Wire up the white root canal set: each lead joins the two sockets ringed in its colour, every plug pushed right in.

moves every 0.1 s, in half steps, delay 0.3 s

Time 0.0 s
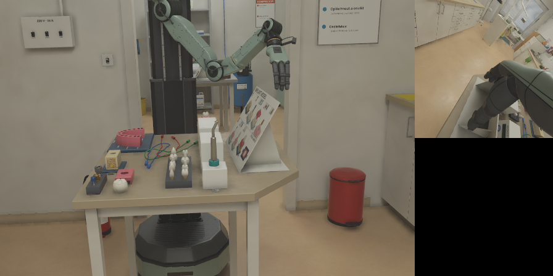C515 R574562695500600500506500400115t519487648i527625649m505626650r484626645e507553763

hold
R500494500
R500480500e500482500
R500464500e500464500
R500456500e500456500
R498460501e498460501
R498470501e498468501
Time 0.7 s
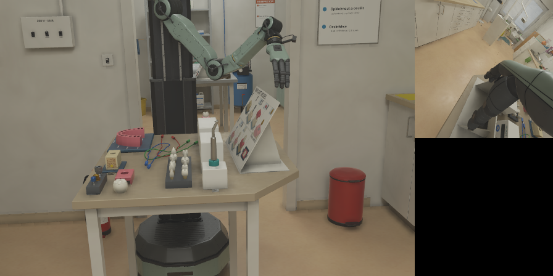C515 R574560695500600500506500400115t519487648i527625649m505626650r484626645e507551763

hold
hold
hold
hold
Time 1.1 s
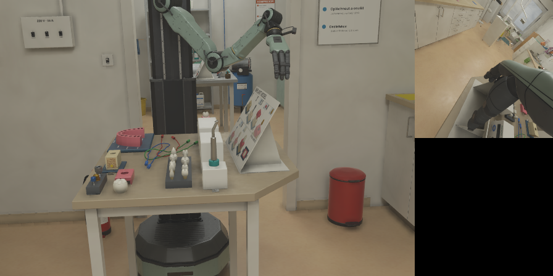C515 R573551696500600500506500400115t519487648i527625649m505626650r484626645e507542763

hold
R496500495503488501500t500502501i500498501m500498500r500498500
R494502487508472504500t500505501i500495501m500495500r500495500
R488506477511454507500t500508501i500492501m500492500r500492500
R485510469513440508500t500509500i500491500m500490500r500490500
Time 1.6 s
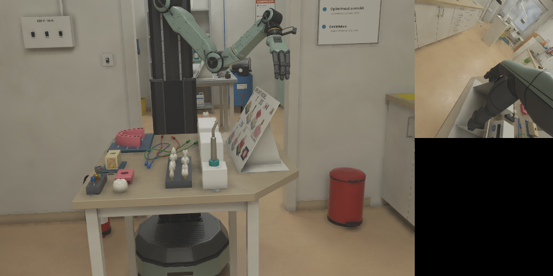C515 R573551695500600500506500400115t519487648i527625649m505626650r484626645e507542763

R482510466514434510500t500510500i500490500m500489500r500490500
R483510468512432511500t500510500i500490500m500489500r500489500
R485512469512430511500t500511500i500490500m500489500r500489500
R487512469510430511500t500511500i500490500m500489500r500489500
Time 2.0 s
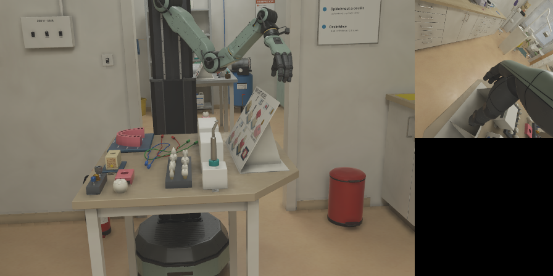C515 R572552692495600506532507406105t520494649i527618650m505619650r484619645e503542756

R486512467510430511500t500511500i500490500m500489500r500489500
R484512467510432511500t500511500i500490500m500489500r500489500
R485510469508436510500t500510500i500489500m500489500r500489500
R487508475507442508500t500509500i500494500m500495500r500495500
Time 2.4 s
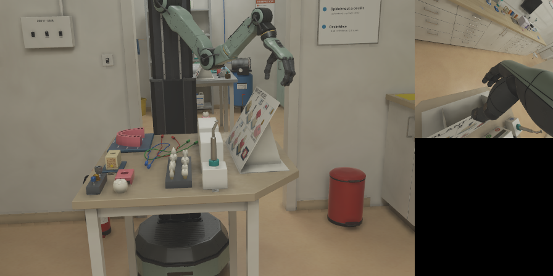C515 R567555685481598509574520436079t520507649i527605650m505605650r484605645e500536745

R489506481504452505500t500502500i500495500m500495500r500495500
R493504486503464503500t500502500i500496500m500496500r500496500
R494504489501476504500t500503500
R495502493501486502500t500509499i500494499
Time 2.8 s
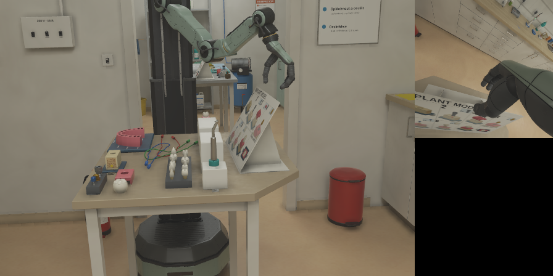C515 R563557678468595502594532487050t520521649i527591650m505590650r484591645e501526735

Rt500501500i500499500
Rt500502500i500499500m500499500
R501500502500500500500t500498500i500502500m500501500
Rt500499500m500501500
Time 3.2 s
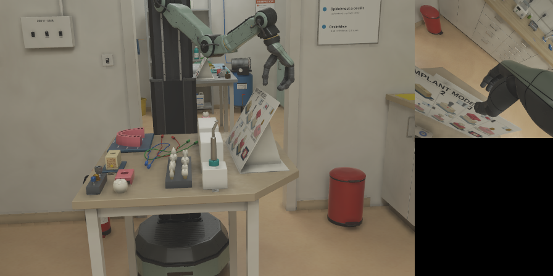C515 R562558675466594497594534508042t520526649i527586650m505587650r484587645e502522732

hold
hold
R491516499498500507500
R480532498499500515500
R473546501498500520500m500499500
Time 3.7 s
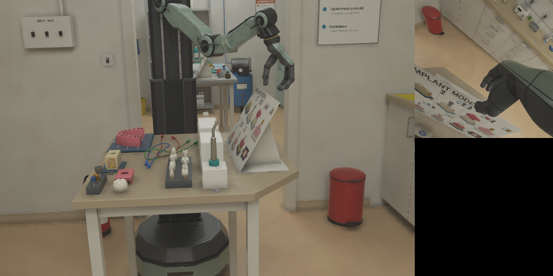C515 R562558675466594497594534508042t519526648i527586650m505587650r484587645e502521732

R470552500498500520500
R470556498499500515500
R470552498499500509500
R472546499
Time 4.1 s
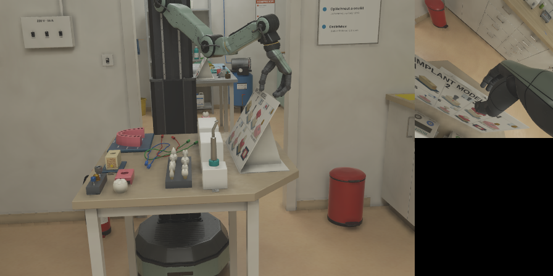C515 R558565675457590496590543508042t519526648i527586650m505587650r484587645e502522733

R478538497
R485526499
R492516501
R497506499
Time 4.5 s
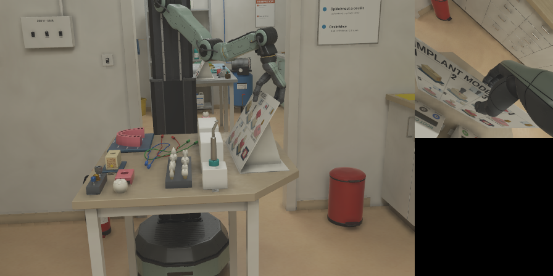C515 R551577674450587496586550508042t519526648i527586650m505586650r484587645e500526734

R498502501
hold
hold
R500500500t500501500i500499500m500498500r500498500
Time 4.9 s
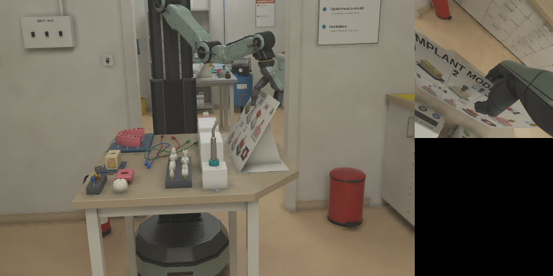C515 R549580674450587496586550508042t519526648i527586650m505586650r484587645e498528735

Rt500505500i500495500m500495500r500495500
Rm500495500r500495500
Rt500504500i500495500m500495500r500495500
Rt500504500i500495500m500495500r500495500
Ri500495500m500495500r500495500
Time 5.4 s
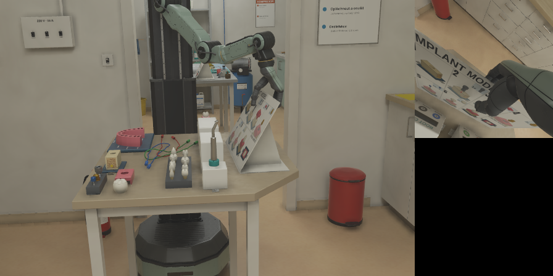C515 R549580674451587496586550508038t520527648i527585650m505584650r484585645e498529735

Rt500504500i500495500m500495500r500495500
Rt500504500i500495500m500495500r500495500
Rt500504500i500495500m500495500r500495500
Rt500504500i500495500m500495500r500495500
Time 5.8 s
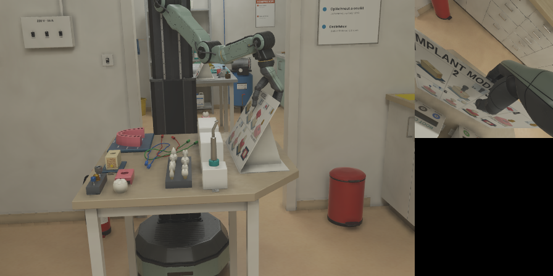C515 R549580674451587496586550508025t520533649i527577650m505577650r484578645e498529735

Rt500504500i500495500m500495500r500495500
Rt500504500i500495500m500495500r500495500
Rt500504500i500495500m500495500r500495500
Rt500504500i500495500m500495500r500495500
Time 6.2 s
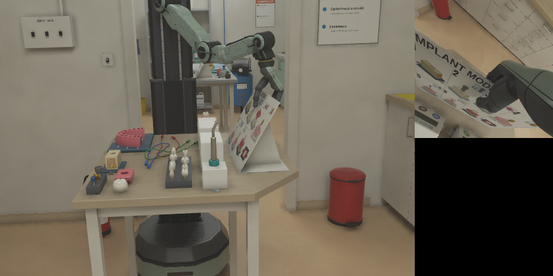C515 R549580674451587496586550508016t520537649i527572650m505572650r484572646e498529735

Rt499504500i500494500m500495500r500495500
Rt499505500
Rt500505500m500500499
Rt501505499i500497499m500498499r500496500
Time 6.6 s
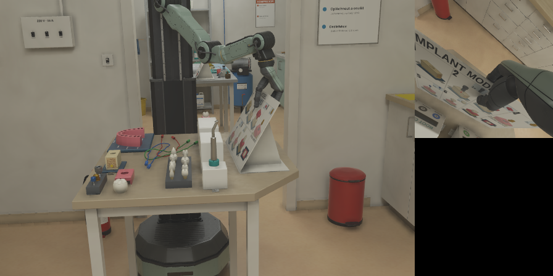C515 R549580674451587496586550508004t520542649i527565650m505565650r484565646e498529735

Rt501513496i500492497m500495498r500497499
Rt502520492i499487495m500493497r500496498
Rt502522491i499487494m501493497r501495498
R500492500t502523491i499486495m501492497r501496498
R504484501498498501500
R520484502i499485494
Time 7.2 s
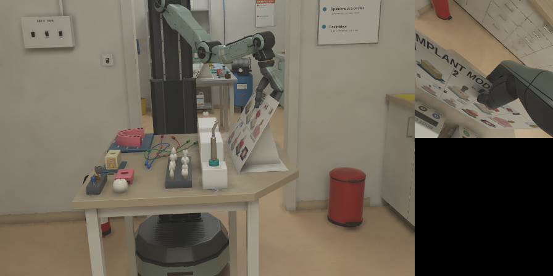C515 R549580674450587496586550508000t520545649i527562650m505562650r483562646e498529735

R533492503500496500500r500498499
R539496503500496500500
R540498501500496500500
R532500500
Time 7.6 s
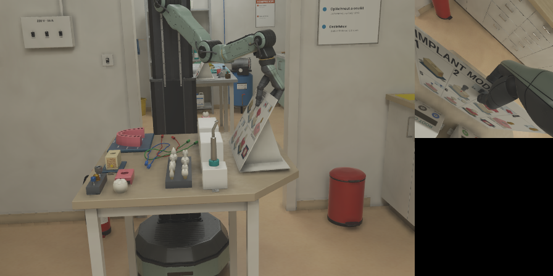C515 R551578674450587495586550508000t520545649i528561650m506561650r484561645e499527735

R520504502499498498500
R507508502
R500506500
hold
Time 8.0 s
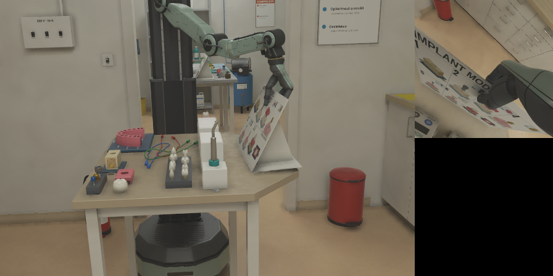C515 R559579674450587494586550511000t520545649i528561650m506561650r484561645e505520733

R500502500
hold
hold
R498500501t502518494i499489496m500495498r500499500
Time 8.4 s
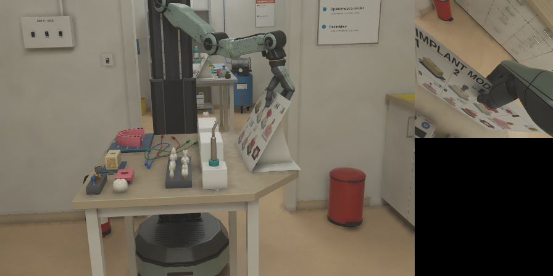C515 R560580675451587494586549512000t520545649i528561650m506561650r484561645e505520734

Rt500506498i499496499m500498499
Rt500499500i500501500m500501500r500500499
Rr500501500
Ri500502500m500501500
Rt500501499i501506501m500502500r500502500
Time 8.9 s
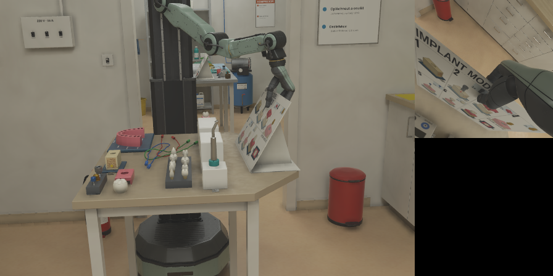C515 R560580675451587494586549511000t520544649i528562651m505561650r484561646e505520734

Rt500499499i501509501m500503500r500504500
Rt500495499i500513499m500508500r500509500
Rt500491500i500518498m500512500r500510500
Rt500490500i499515499m500513500r500510500
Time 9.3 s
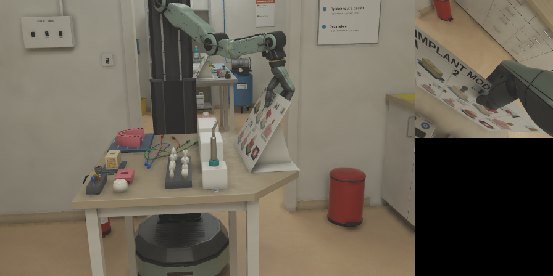C515 R560580675451587494586549511002t520541649i528561650m505563650r484562645e505520734

Rt500490500i500512500m500512500r500511500
Rt500493500i500507501m500509500r500512500
Rt500496500i500503500
Rt500499500
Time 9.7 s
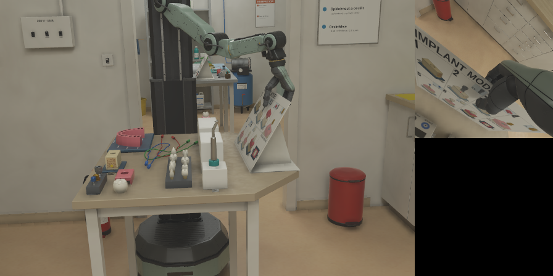C515 R560580675451587494586549511027t520532649i527579650m505576650r484574645e505520734

Rt500502500
Rt500502500
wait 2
R500496500
R509480501
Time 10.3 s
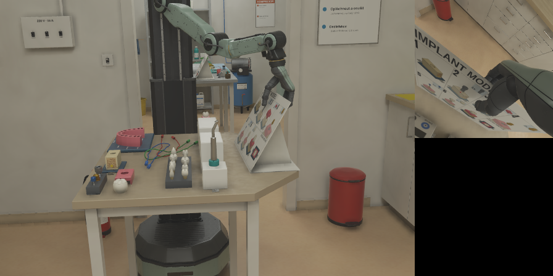C515 R560580675451587494586549511036t520529649i527583650m505583650r484585645e505520734

R522458503
R534440505501500496500
R536432507501500491500
R532434506502500482500
R525446504503500478500
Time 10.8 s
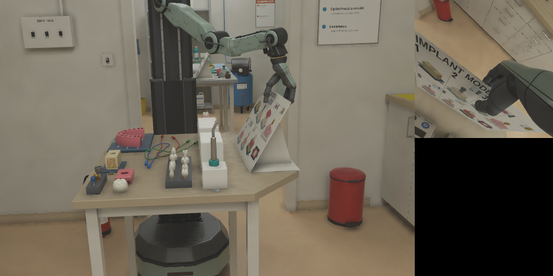C515 R562576675451587493586549511036t520529649i527583650m505583650r484585645e507517733

R515464501503500484500
R509480501503500490500
R504492501502500495500
hold
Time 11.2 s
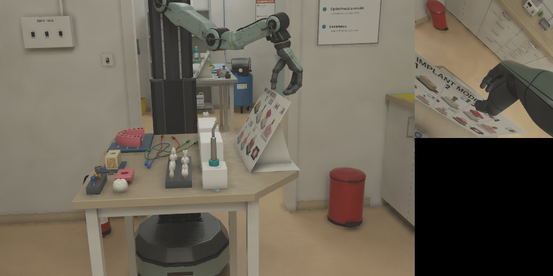C515 R570562676462592494591539512036t520529649i527583650m505583650r484585645e508515732

R500500500
hold
hold
Rt499495501i499506501m500496497r500499500
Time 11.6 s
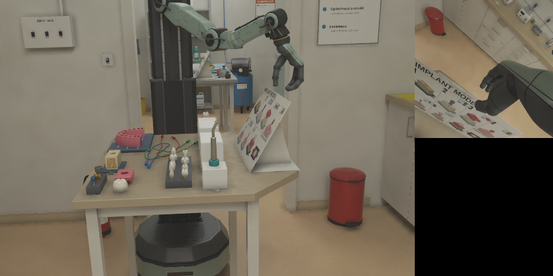C515 R571559676466594496593534513036t520529649i527583650m505583650r484585645e507515732

Rt499483502i497520502m501480483r501486494
Rt500470502i495531501m502471463r502466470
Rt501467499i494530498m502475453r502467451
Rt501475497i495522496m501491464r502481447
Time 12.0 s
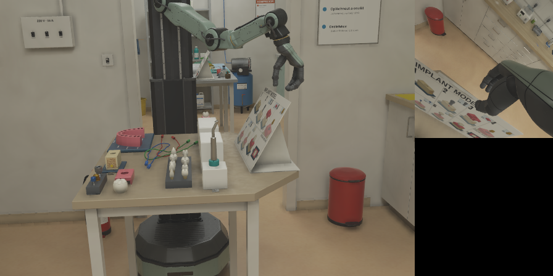C515 R571559676466594496593534513037t520528649i527585650m505582649r484584645e507515732

Rm501499477r501497467
Rm500500490r501499488
Rm500499495r500500495
R498498501t500502501i500498501
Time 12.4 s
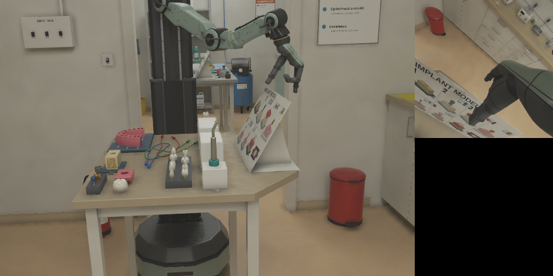C515 R571559676466594496593534513070t520495650i522618651m507552605r486549604e507515732

R480494498501504496500t500506501i500494501r500501497
R458490495500510494500t500509501i500491501
R434492493501516491500t500511500i500490500
R418494495502518489500t500509500i500491500
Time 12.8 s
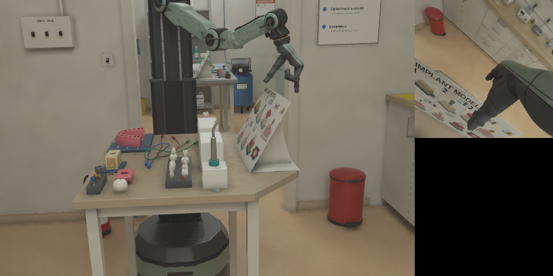C515 R571559676466594496593534513081t520488648i520623649m507552590r486548581e507515732

R402506492502520489500t500506499i500490500
R389520490502524489500t499504499i499490498
R380534489503524490500t500507500i500489492
R378542489504524492500t500509499i501490486
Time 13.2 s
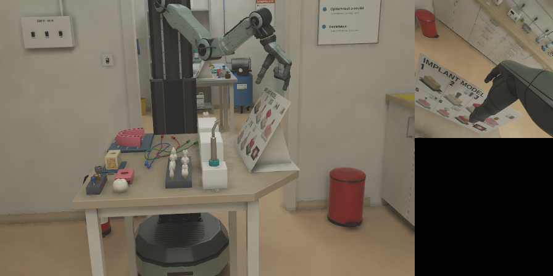C515 R559558675473596499596527503061t520501650i520610650m507552590r487548580e497527733

R380548491502524493500t500510494i502491483
R383550492502522495500t500510487i502492488
R385550491502522495500t502510483i502491495
R385548491502522493500t502509486i501496499
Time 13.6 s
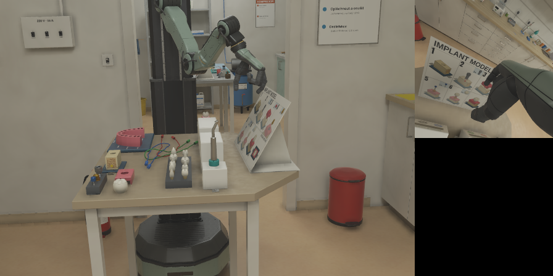C515 R533564673482598504597519485047t520508649i520595642m507552590r487548580e479543737

R383548492502520493500t502509492i501496500
R383548492502520495500t500510497i500496500
R385550491502522495500t499499502i500498499m500500499
R385550491502522495500t500501500i501494498m500500497r500500497
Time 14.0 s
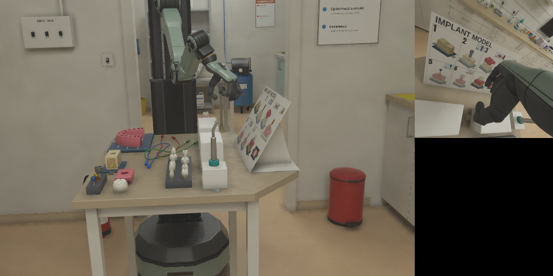C515 R508575672489599508594513469028t522522632i523585631m507552590r487548580e462554745

R385548493502520495500t500496499i500499500m501500500r499500500
R385546491501520496500t501502498m500500501r500500501
R383548492500520494500t500505499
R384550494500520494500t501505499i501496499m500500499r500500499
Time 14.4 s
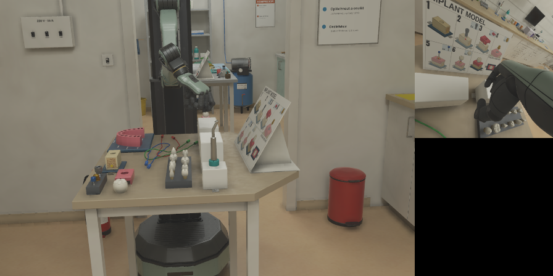C515 R482586670496599511588509454021t521526631i523581630m507552589r487548579e449560753

R388552494501520496500t500501500i500501500m500501500r501500500
R394554492501520496500t501500500i500501500r500500501
R404558493500518494500t500501500m500500501r500500501
R422560495501516496500
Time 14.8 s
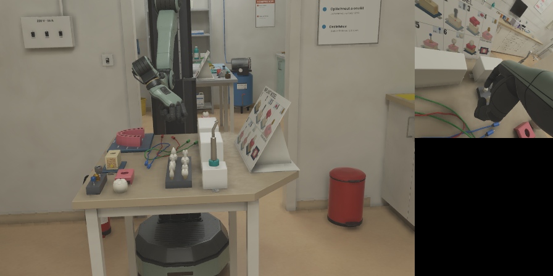C515 R459595669503599512581504442018t522530629i523581630m508552589r487548580e440562758

R442554497501514497500
R459548497501512497500
R476536498499508498500
R487524498500504500500
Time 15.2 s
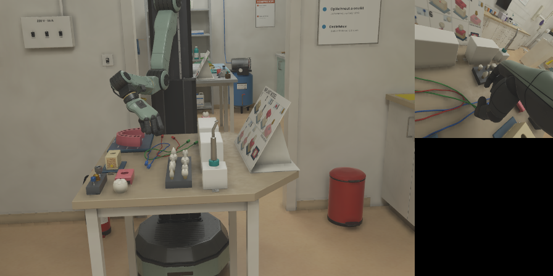C515 R435610668511599512571501430016t523531628i523581630m508552590r487548580e432562760

R494514500500502500500
hold
hold
hold
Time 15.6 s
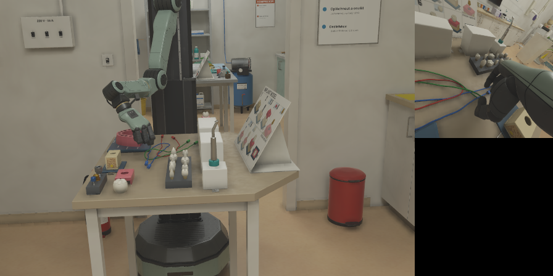C515 R429618668514598512567500425016t523532628i523581630m508552590r487548580e430561760

hold
hold
R509514501500498500500
R518526504500496500500
R519534506500496500500
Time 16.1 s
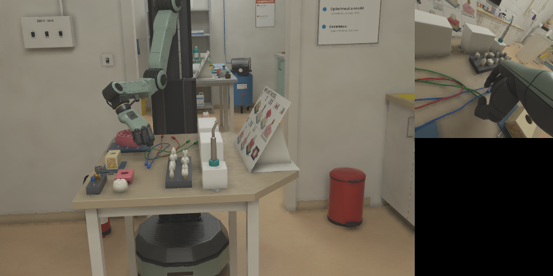C515 R428619668514598511566499425016t523532628i523581630m508552590r487548580e430561760

R514534504500496500500
R507526502
R502514499
R500506500
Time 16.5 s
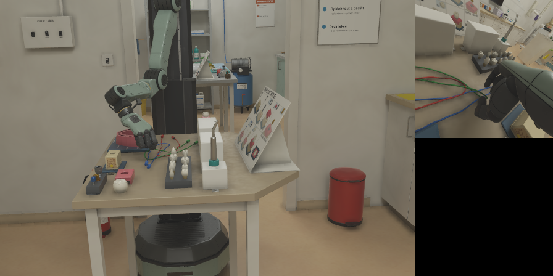C515 R431623668513598512568500426016t523532628i523581630m508552590r487548580e431562760

hold
hold
Rt500501500i500499500
Rt499505500i500495500
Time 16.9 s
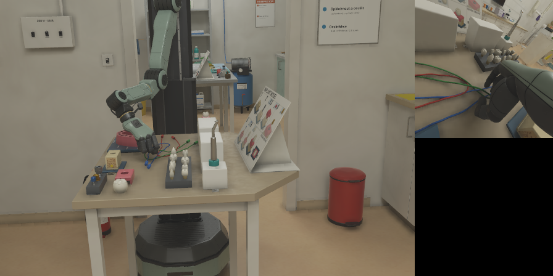C515 R432628669513598512569500427016t523532628i523581630m508552590r487548580e431562760

hold
Rt500504500i501495500
Ri500495500
Ri500495500
Rt500501500i500495500
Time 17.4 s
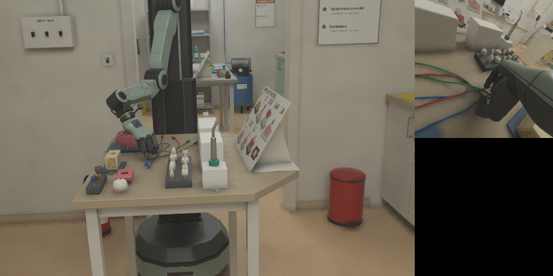C515 R432628669513598512569500427010t522535628i523577630m508552590r487548580e431562760

Rt500503500i501495500
Rt500503500i501495500
Rt500503500i501495500
Rt500504500i500495500
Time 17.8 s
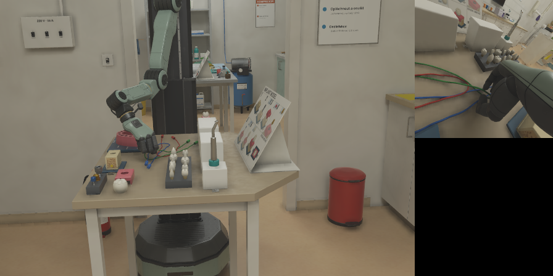C515 R432628669513598512569500427005t522537629i524572630m508552590r487548580e431562760

Rt500504500i500495500
Rt500504500
Rt500504500
Rt500505500i501497499
